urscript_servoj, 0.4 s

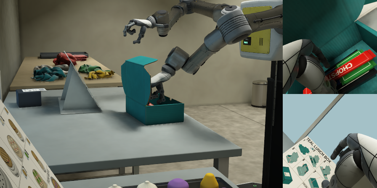R joints 68 101 -89 127 -8 -31 103, 624 -377 1112, 57 0 -82, 80 20 56, 35, tips 14 15 125, 16 86 127, 7 47 80, -10 43 71. L joints 80 32 -102 103 35 -67 109, 648 -6 840, 0 0 -100, -100 2 0, 19, tips 16 -26 122, 17 -75 123, 7 -47 80, -11 -43 71. Torso joints 723. Base. Camera 1295 1507 1182, -36 -92 -18, -93 36 0
servoj([1.1912, 1.7714, -1.5447, 2.2194, -0.1481, -0.5380, 1.8042]) # right
rq_move(169) # right
set_thumb([0.014, 0.015, 0.125]) # right
set_index([0.016, 0.086, 0.127]) # right
set_middle([0.007, 0.047, 0.080]) # right
set_ring([-0.010, 0.043, 0.071]) # right
servoj([1.3892, 0.5563, -1.7827, 1.8007, 0.6167, -1.1776, 1.8953]) # left
rq_move(209) # left
set_thumb([0.016, -0.026, 0.122]) # left
set_index([0.017, -0.075, 0.123]) # left
set_middle([0.007, -0.047, 0.080]) # left
set_ring([-0.011, -0.043, 0.071]) # left
set_torso([0.723])
set_base([0.000, 0.000, 0.0000])

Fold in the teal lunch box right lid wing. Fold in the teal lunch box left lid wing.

servoj([1.1752, 1.7645, -1.5440, 2.2126, -0.1762, -0.5398, 1.8250]) # right
rq_move(168) # right
set_thumb([0.013, 0.015, 0.125]) # right
servoj([1.4411, 0.6058, -1.7548, 1.9354, 0.6566, -1.2556, 1.9197]) # left
set_thumb([0.016, -0.025, 0.122]) # left
set_middle([0.007, -0.047, 0.079]) # left
set_torso([0.729])
set_base([0.000, 0.000, -0.0001])
